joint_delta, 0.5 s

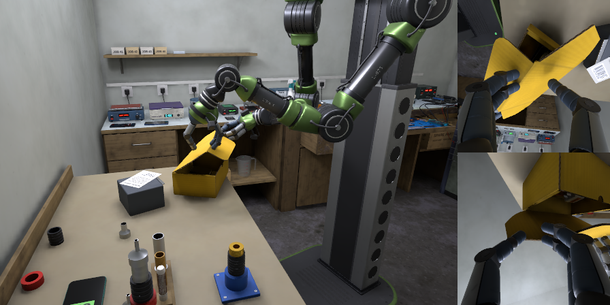R joints -30 -29 126 -75 -88 -28, 430 -246 147, 88 -23 -41, 21 97 -9, 24, tips 0 -21 146, 12 21 147, -12 20 147. L joints -30 26 94 2 -79 -158, 574 -108 171, -10 -26 -96, 97 -24 -3, 45, tips 0 32 146, 12 -31 146, -12 -30 146. Torso joints 652. Base. Camera 980 751 485, -47 -81 -34, -86 50 0

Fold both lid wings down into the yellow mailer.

R817754512914367240501t500500500i500500500m500500500 L490318619479828494501t500500500i500500500m500500500 B500500500
